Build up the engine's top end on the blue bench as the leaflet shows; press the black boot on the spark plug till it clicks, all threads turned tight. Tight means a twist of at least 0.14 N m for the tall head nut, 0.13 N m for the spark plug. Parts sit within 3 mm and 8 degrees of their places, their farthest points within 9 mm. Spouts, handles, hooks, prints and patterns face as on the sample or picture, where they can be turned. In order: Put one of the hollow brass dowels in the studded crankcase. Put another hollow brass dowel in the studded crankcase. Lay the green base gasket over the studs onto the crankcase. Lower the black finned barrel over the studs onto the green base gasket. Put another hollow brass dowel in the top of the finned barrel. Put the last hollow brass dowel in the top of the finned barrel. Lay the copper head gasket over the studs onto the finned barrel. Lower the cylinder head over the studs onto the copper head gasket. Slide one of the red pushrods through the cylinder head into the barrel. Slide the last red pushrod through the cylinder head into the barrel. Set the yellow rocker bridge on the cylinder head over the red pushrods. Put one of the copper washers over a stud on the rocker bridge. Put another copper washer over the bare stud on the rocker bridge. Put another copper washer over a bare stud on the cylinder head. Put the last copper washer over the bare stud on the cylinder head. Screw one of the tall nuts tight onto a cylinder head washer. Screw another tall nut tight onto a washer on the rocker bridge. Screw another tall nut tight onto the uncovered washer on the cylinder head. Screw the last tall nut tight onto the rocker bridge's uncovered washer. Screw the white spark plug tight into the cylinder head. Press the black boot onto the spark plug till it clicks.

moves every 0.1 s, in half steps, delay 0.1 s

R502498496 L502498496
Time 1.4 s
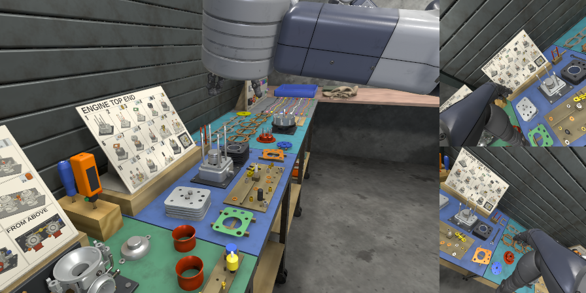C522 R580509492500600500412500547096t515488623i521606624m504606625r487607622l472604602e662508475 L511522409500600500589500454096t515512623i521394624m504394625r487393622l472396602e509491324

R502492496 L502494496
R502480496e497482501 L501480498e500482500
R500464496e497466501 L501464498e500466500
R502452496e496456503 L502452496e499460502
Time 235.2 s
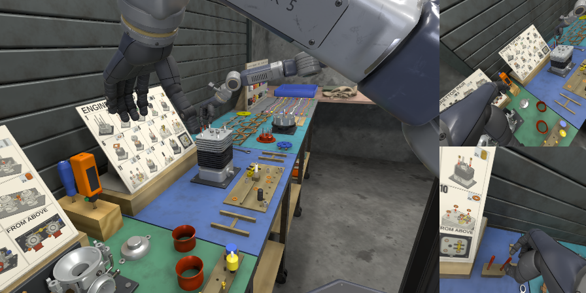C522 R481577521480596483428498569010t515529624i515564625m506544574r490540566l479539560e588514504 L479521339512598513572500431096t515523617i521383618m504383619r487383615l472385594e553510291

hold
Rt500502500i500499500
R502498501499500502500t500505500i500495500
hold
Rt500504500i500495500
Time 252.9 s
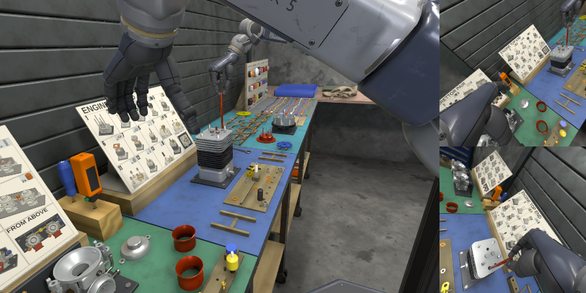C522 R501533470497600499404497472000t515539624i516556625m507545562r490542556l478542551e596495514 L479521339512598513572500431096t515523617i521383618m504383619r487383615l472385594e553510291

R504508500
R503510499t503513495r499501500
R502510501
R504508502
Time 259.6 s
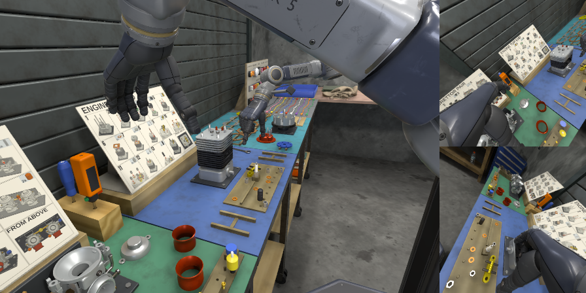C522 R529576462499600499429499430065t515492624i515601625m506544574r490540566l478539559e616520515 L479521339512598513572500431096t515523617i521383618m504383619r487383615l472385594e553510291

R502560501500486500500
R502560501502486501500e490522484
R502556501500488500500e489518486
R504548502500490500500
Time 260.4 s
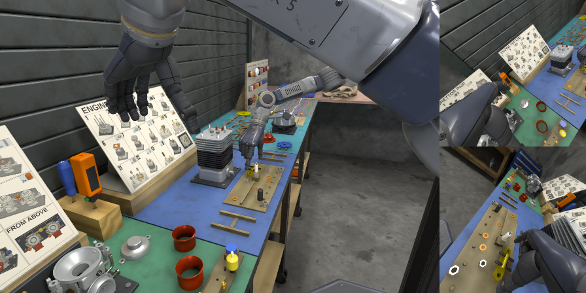C522 R529599462500600500441500419065t515492624i515601625m506544574r490540566l478539559e614530509 L479521339512598513572500431096t515523617i521383618m504383619r487383615l472385594e553510291

R502498501
hold
R502500501
R504508502
R504516502
R503520504
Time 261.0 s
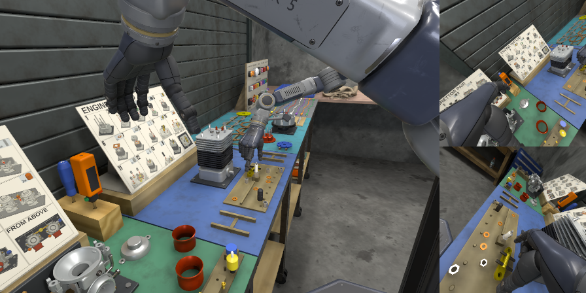C522 R530600462500600500442500419065t515492624i515601625m506544574r490540566l478539559e614531508 L479521339512598513572500431096t515523617i521383618m504383619r487383615l472385594e553510291

R502520501
R502518501
R502514501
R502508501
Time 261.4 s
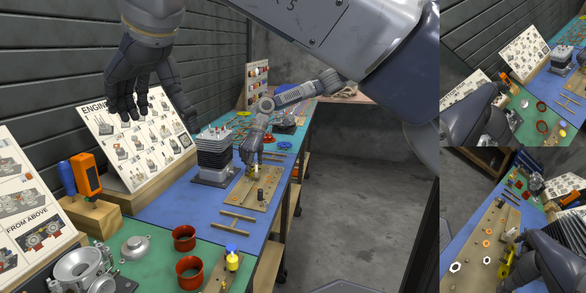C522 R530605462500600500442500419065t515492624i515601625m506544574r490540566l478539559e614533506 L479521339512598513572500431096t515523617i521383618m504383619r487383615l472385594e553510291

hold
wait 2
R504500500t500505500i500493501
hold
hold
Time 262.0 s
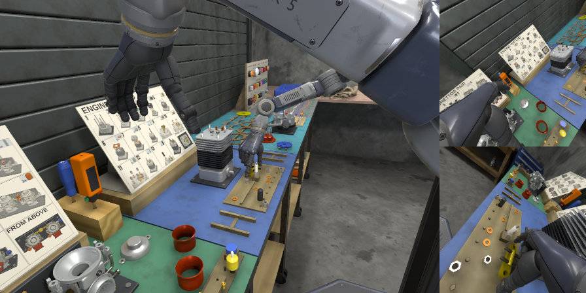C522 R530606462500600500442500419064t515493625i515600625m506544574r490540566l478539559e614533506 L479521339512598513572500431096t515523617i521383618m504383619r487383615l472385594e553510291

Rt500504500
Rt500505500i500502500
Rt500505500
Rt500501500i500501500
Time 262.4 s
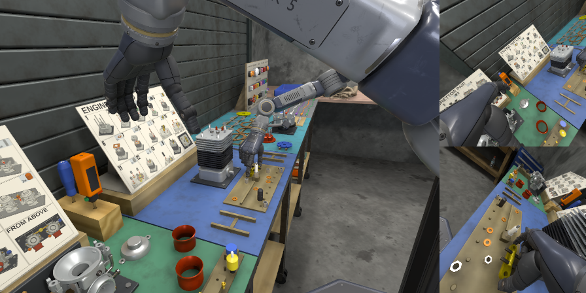C522 R530606462500600500442500419055t515499624i515595626m506544574r490540566l478539559e614533506 L479521339512598513572500431096t515523617i521383618m504383619r487383615l472385594e553510291

Rt500505501i500492501m500500499r500500499
Rt500512501i500485501m500500497r500500497l500500497
Rt501517501i501481501l501500497
Rt501517500m500500497r500500497
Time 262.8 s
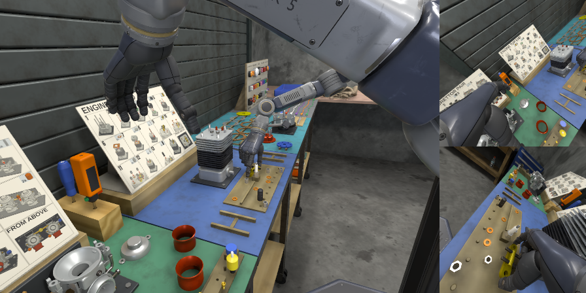C522 R530606462500600500442500419052t515501625i515594626m506544572r490540565l478540558e614533506 L479521339512598513572500431096t515523617i521383618m504383619r487383615l472385594e553510291

Rt501518500m500500497r500500497l501501498
Rm500500497l501501498
R503496499t500518500m500500497r500500497l500500498
R503480499m500500497r500500497l500500498
R504462502502502501500e499478517
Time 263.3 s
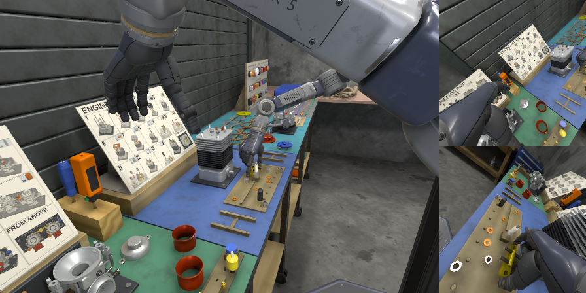C522 R530606462500600500442500419052t516502625i515593626m506544568r490540561l479540555e614533506 L479521339512598513572500431096t515523617i521383618m504383619r487383615l472385594e553510291

R504448502502512501500m500500497r500501497l500501498e505470522
R503440499500524500500
R503432499498532499500
R502424501500534500500m500501498r500501498l500501499
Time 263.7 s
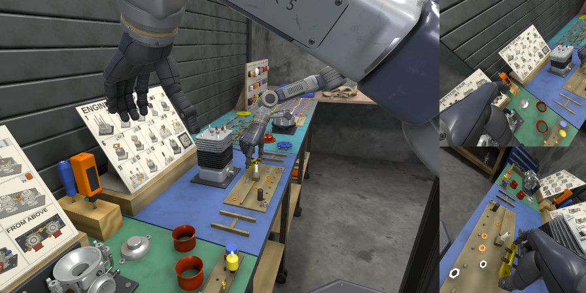C522 R530596462500600501434500425052t515502625i515593626m506544565r490541558l478541552e616528510 L479521339512598513572500431096t515523617i521383618m504383619r487383615l472385594e553509291

R502422501500536500500
R502422501500538500500e507470519
R502422501500538500500r500502499l500500499e501472516
R501422498498538499500e496478509
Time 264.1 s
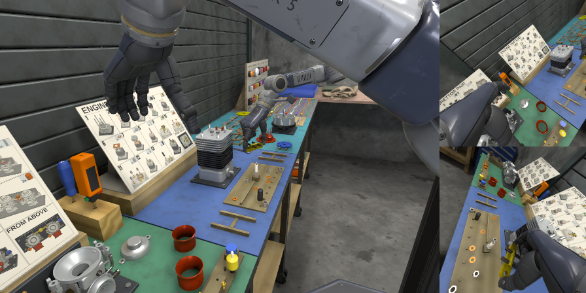C522 R530579462500600501416500445052t515502625i515593626m506545563r490541556l478542551e619522515 L479521339512598513572500431096t515523617i521383618m504383619r487383615l472385594e553510291

R496426500498538499500e488482506
R490434502500536500500e477484502
R481444502500536500500e467486500
R472452502500538500500e455484496
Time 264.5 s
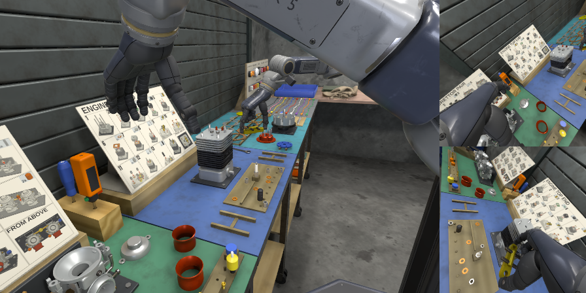C522 R528563463500600500404500471052t515502625i515593626m506545563r490543556l478542551e617517516 L479521339512598513572500431096t515523617i521383618m504383619r487383615l472385594e553510291

R463460504500538500500
R453468506500536500500
R445478509500536500500
R438486510500538500500
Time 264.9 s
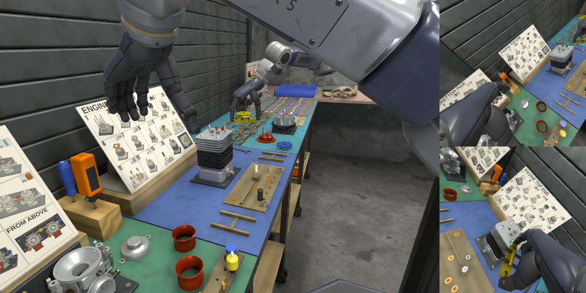C522 R520554463501600500400501500052t515502625i515593626m506545563r490543556l478542551e606514514 L479521339512598513572500431096t515523617i521383618m504383619r487383615l472385594e553510291

R431492509500538500500e431484469
R429494510501536503500e432482465
R435494511501532503500e439486464
R447500508500528500500e449488467
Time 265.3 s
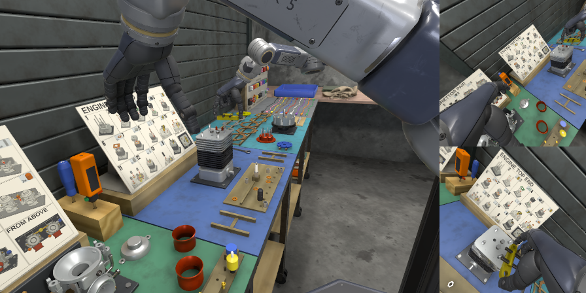C522 R504552465501600500404501528052t515502625i515593626m506545563r490543556l478542551e591511507 L479521339512598513572500431096t515523617i521383618m504383619r487383615l472385594e553510291

R471512506500516500500
R492522503501506503500
R502516501
Rt502517500
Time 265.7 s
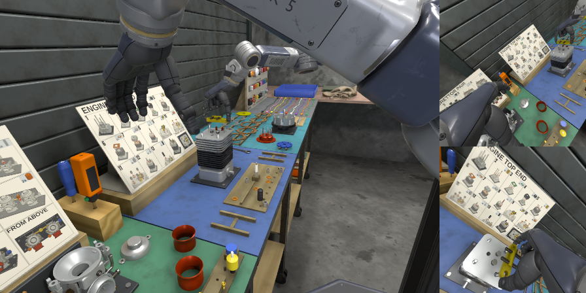C522 R496555466501600500409501541052t515502625i515593626m506545563r490543556l478542551e584511502 L479521339512598513572500431096t515523617i521383618m504383619r487383615l472385594e553510291

hold
hold
R504500502
R504502502
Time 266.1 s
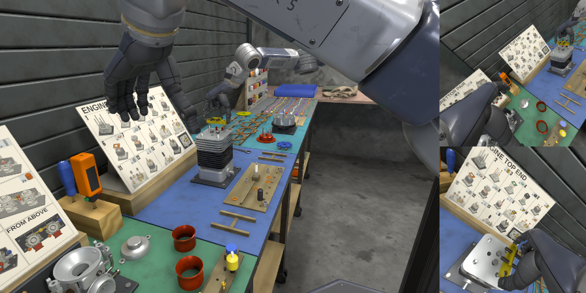C522 R496556466500600500409500541052t516502625i515593626m506545563r490543556l478542551e584512502 L479521339512598513572500431096t515523617i521383618m504383619r487383615l472385594e553510291

R504506502
R504508502
R504508502
R504506502500498500500
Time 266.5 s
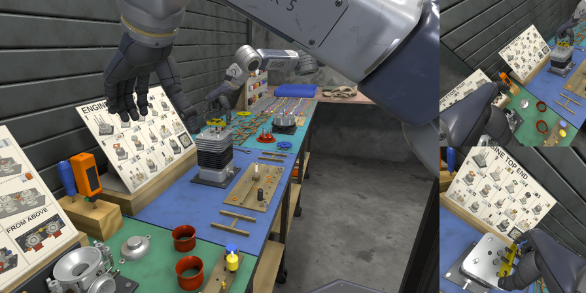C522 R496558466500600500409500541052t516502625i515593626m506545563r490543556l478542551e584513502 L479521339512598513572500431096t515523617i521383618m504383619r487383615l472385594e553510291

R502506501t499517500
R502506501499500502500
R504508500
R504508500
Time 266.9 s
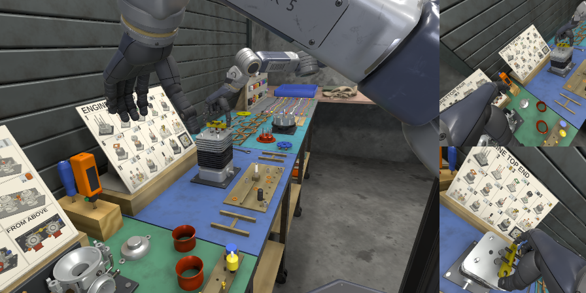C522 R496560466500600500409500540052t516502625i515593626m506545563r490543556l478542551e585514502 L479521339512598513572500431096t515523617i521383618m504383619r487383615l472385594e553510291

R504506502
R504506502
R504508502
R502508501
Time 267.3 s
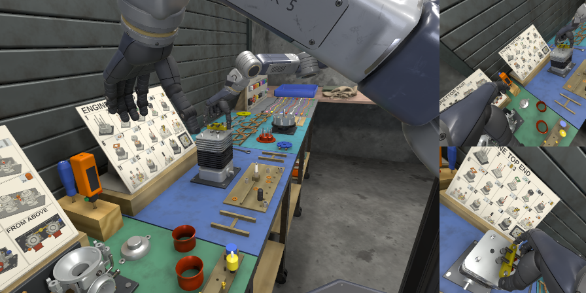C522 R496562466500600500409500541052t515502625i515593626m506545563r490543556l478542551e586515502 L479521339512598513572500431096t515523617i521383618m504383619r487383615l472385594e553510291

R502508501499498502500
R504506500
R504506500
hold
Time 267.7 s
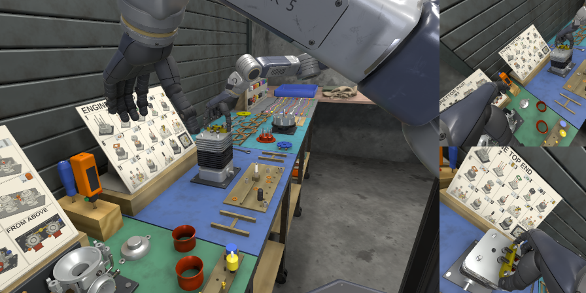C522 R496564466499600500408499540052t515502625i515593626m506545563r490543556l478542551e586516502 L479521339512598513572500431096t515523617i521383618m504383619r487383615l472385594e553510291

hold
hold
Rt501513501i500487501
R504500502t501504500i500496500
R504498502t500499500i500501500
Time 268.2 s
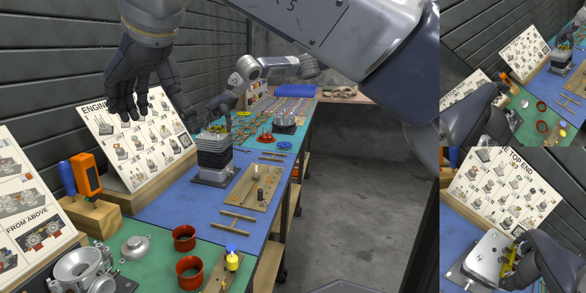C522 R496564466499600500408499540053t515502625i515593626m506545563r490543556l478542551e586516501 L479521339512598513572500431096t515523617i521383618m504383619r487383615l472385594e553510291

Rt500498500i500502500
Rt500497500i500503500
Rt500496500i500504500
Rt500494500i500505500m500499505r500498504l501499504
Rt500495500m500498507l500499503
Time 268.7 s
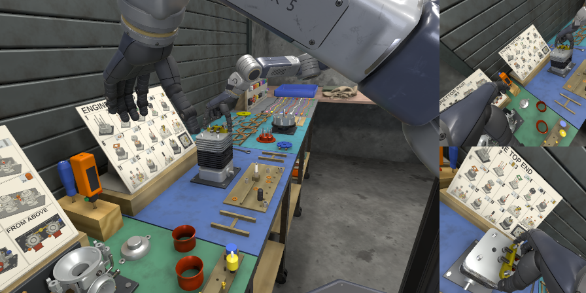C522 R496564466499600500408499540060t515497625i515599626m506545563r490543556l478542551e586517502 L479521339512598513572500431096t515523617i521383618m504383619r487383615l472385594e553510291

R502496501m500498508r500498507l501498506
R502482501t500499500m500500506r500500504l500499503
R504468502m500501504r500500503
R504468500m500501503r500500502l500500502e493476505
